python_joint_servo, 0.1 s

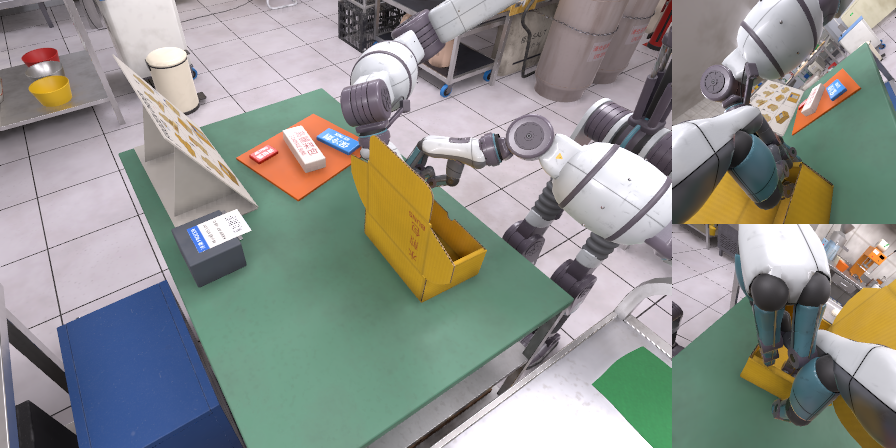R joints 49 39 -46 98 74 -79 -45, 608 -136 45, -3 -12 -99, 7 99 -12, 34, tips 21 28 154, 30 83 155, 6 83 155. L joints 47 31 -67 121 9 -52 25, 557 -126 99, 44 -15 -89, -50 78 -38, 0, tips 30 -55 100, 28 -57 153, 9 -55 93. Torso joints 551. Base. Camera 1068 398 731, -35 -60 -72, -86 52 -1
right.servo_j([0.847, 0.675, -0.800, 1.716, 1.296, -1.372, -0.793])
right.gripper.move(0.034)
right.move_thumb(0.021, 0.028, 0.154)
right.move_index(0.030, 0.083, 0.155)
right.move_middle(0.006, 0.083, 0.155)
left.servo_j([0.819, 0.535, -1.178, 2.103, 0.149, -0.910, 0.438])
left.gripper.move(0.000)
left.move_thumb(0.030, -0.055, 0.100)
left.move_index(0.028, -0.057, 0.153)
left.move_middle(0.009, -0.055, 0.093)
torso.move(0.551)
base.move(0.000, 0.000, 0.000)

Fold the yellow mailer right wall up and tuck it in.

right.servo_j([0.850, 0.681, -0.800, 1.743, 1.278, -1.372, -0.772])
right.gripper.move(0.033)
right.move_thumb(0.022, 0.030, 0.154)
right.move_index(0.029, 0.083, 0.155)
right.move_middle(0.006, 0.082, 0.154)
left.servo_j([0.860, 0.541, -1.187, 2.119, 0.210, -0.969, 0.431])
left.move_index(0.029, -0.041, 0.145)
left.move_middle(0.009, -0.056, 0.094)
